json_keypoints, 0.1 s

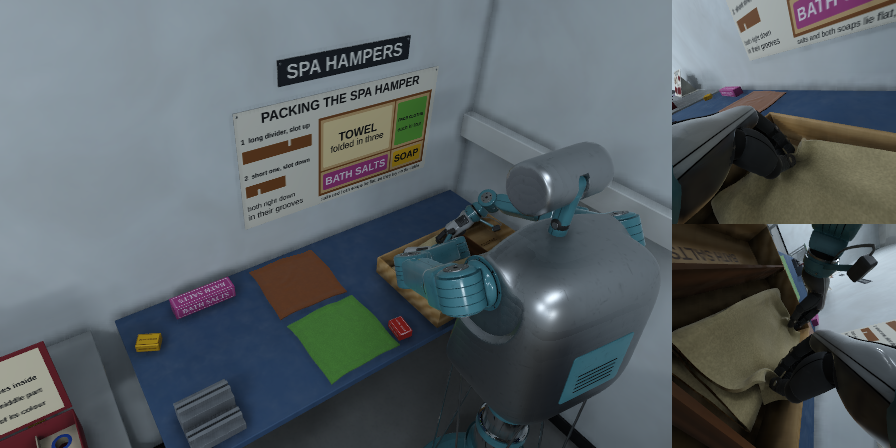R 579 -171 58, 36 14 -92, -13 99 10, 3, tips 19 39 123, 21 57 125, 4 56 125. L 544 1 50, 45 -11 -89, -46 -88 -12, 0, tips 15 -41 123, 21 -56 125, 4 -54 124. Base. Camera -518 819 1200, 72 -36 -60, -43 -90 2
{"right": {"points": [535.8, -187.4, 168.5, 580.9, -181.9, 56.9, 578.0, -159.4, 59.1], "thumb": [18.7, 39.1, 123.0], "index": [20.9, 57.4, 124.7], "middle": [3.8, 56.4, 124.6]}, "left": {"points": [490.6, 13.9, 156.7, 539.7, -7.9, 48.9, 548.8, 9.7, 51.4], "thumb": [14.6, -40.7, 122.6], "index": [20.8, -55.5, 125.1], "middle": [4.0, -54.2, 123.8]}, "base": [0.0, 0.0, 0.000]}

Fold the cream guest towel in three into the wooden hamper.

{"right": {"points": [537.3, -187.0, 153.6, 581.3, -181.1, 41.7, 578.7, -161.4, 43.5], "thumb": [17.2, 49.9, 118.7], "index": [20.4, 48.1, 121.3], "middle": [4.1, 54.3, 123.0]}, "left": {"points": [488.7, 11.7, 147.4, 537.9, -8.9, 39.5, 546.2, 9.2, 41.6], "thumb": [17.0, -51.2, 118.6], "index": [20.1, -45.8, 121.2], "middle": [4.3, -52.2, 122.7]}, "base": [0.1, 0.1, 0.000]}
